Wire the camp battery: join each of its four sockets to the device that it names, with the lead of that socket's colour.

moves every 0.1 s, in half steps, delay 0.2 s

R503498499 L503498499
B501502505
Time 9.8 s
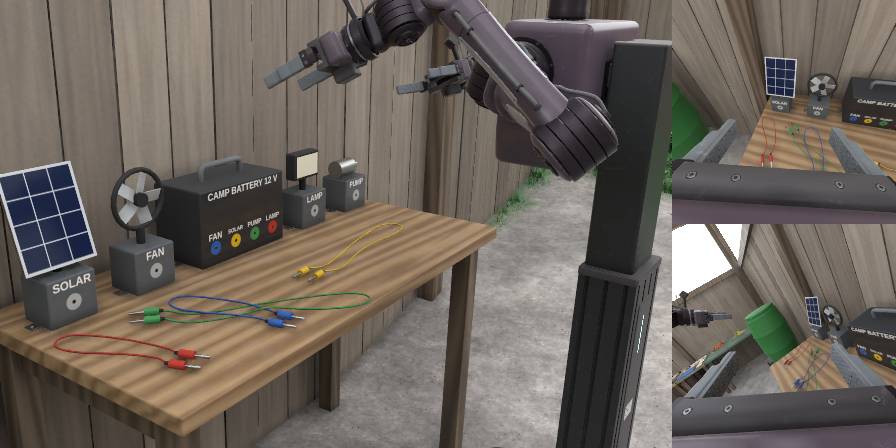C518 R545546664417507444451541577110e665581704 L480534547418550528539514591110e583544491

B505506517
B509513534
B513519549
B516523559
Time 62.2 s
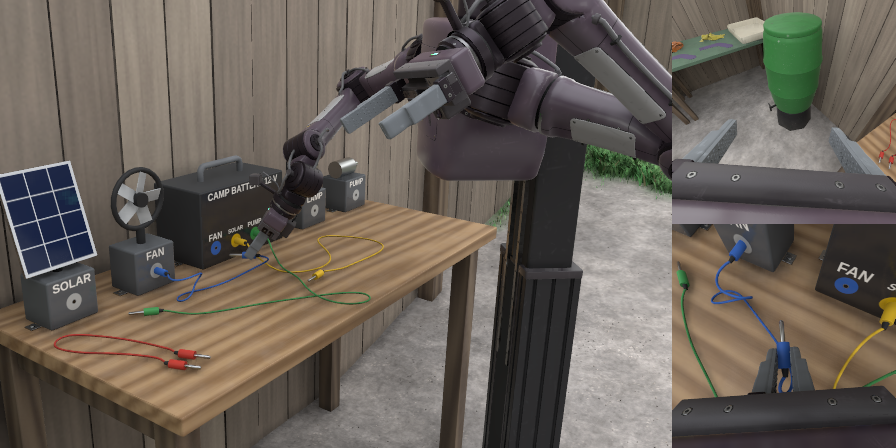C518 R453640629444583505509500600014e515555698 L509534449421550464467514593110e621544479

R486506533500538500500e480524472
R486508533500538500500
R484506532500536500500
R484510532500532500500
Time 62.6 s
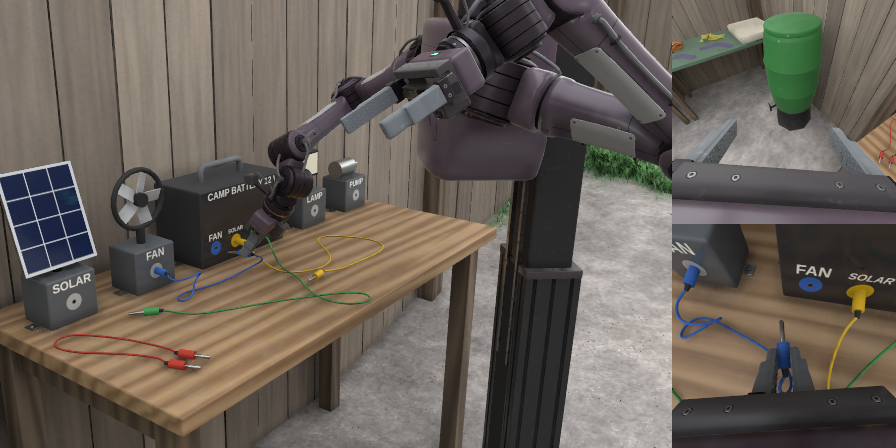C518 R449642637449583522540500591014e511562691 L509534449421550464467514593110e621544479

R478512531500520500500
R474512530500508500500
R483506521
R495502506
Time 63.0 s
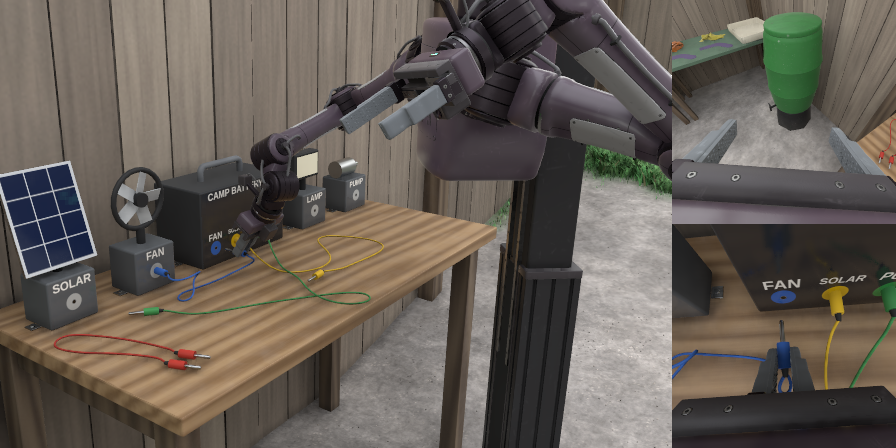C518 R445644644454583532557500582014e509564688 L509534449421550464467514593110e622544479

hold
hold
R488498510
R475496519501502503500
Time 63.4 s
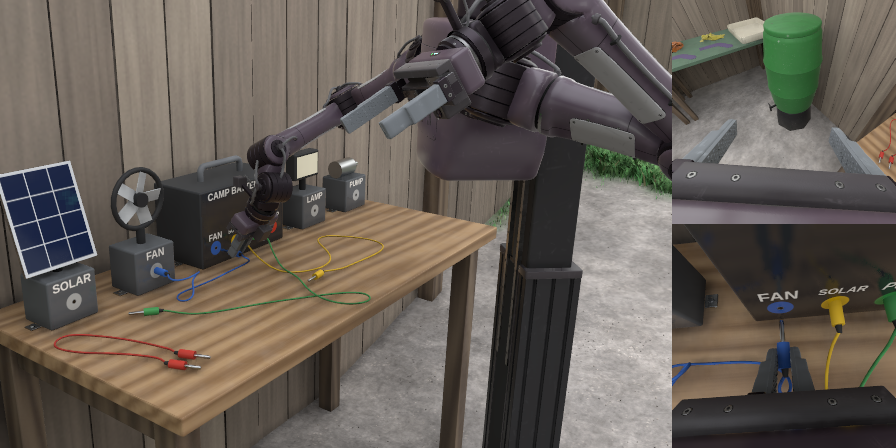C518 R443645645455583532558500582014e510564689 L509534449421550464467514593110e622544479

R474498521
R478498518
R479496516
R479494516
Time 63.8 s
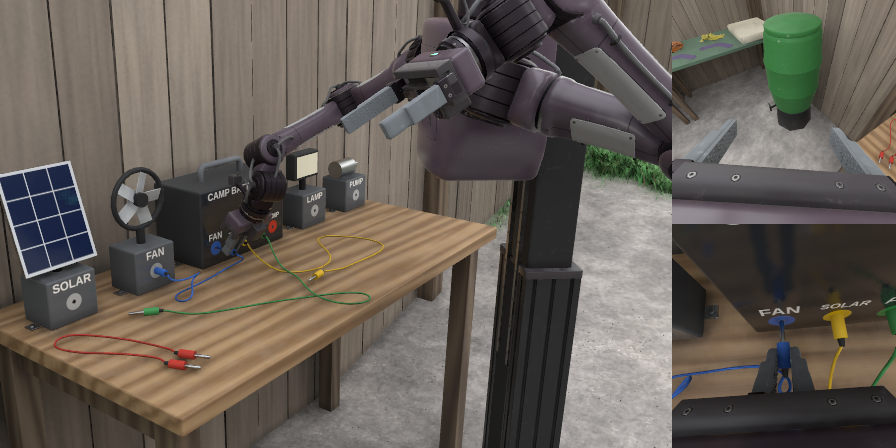C518 R438645649454583533558500581014e509563689 L509534449421550464467514593110e622544479

R476494517
R475494519
R475492519
R472492520
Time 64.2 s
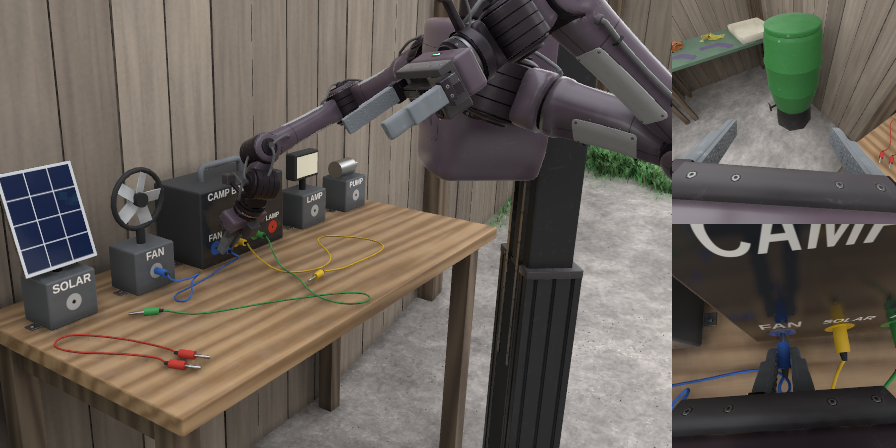C518 R436645651456584532558500582014e509562689 L509534449421550465467513593110e621544479

R469492522
R469492522
R487494509
R504496497
